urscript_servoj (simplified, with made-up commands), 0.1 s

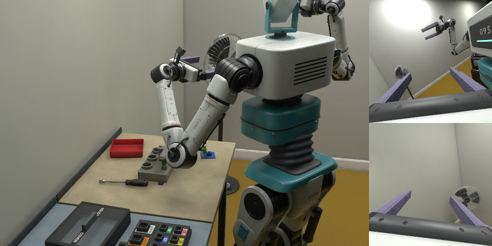R joints 28 58 48 140 -104 91 45, 395 -375 1352, 99 14 -7, 10 -92 -37, 128. L joints 12 27 7 133 -75 76 -44, 352 68 1160, 14 -99 -7, -98 -13 -18, 128. Torso joints 392. Base. Camera -902 1184 1588, 73 -58 -37, -62 -78 0
right: servoj([0.4921, 1.0059, 0.8372, 2.4462, -1.8147, 1.5877, 0.7805])
right: rq_move(0)
left: servoj([0.2180, 0.4664, 0.1192, 2.3182, -1.3060, 1.3179, -0.7630])
left: rq_move(0)
set_torso([0.392])
set_base([0.000, 0.000, 0.0000])

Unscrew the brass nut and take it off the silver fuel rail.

right: servoj([0.4932, 1.0067, 0.8370, 2.4478, -1.8145, 1.5877, 0.7826])
left: servoj([0.2111, 0.4665, 0.1232, 2.3284, -1.3134, 1.3120, -0.7569])
set_base([0.000, 0.000, 0.1163])
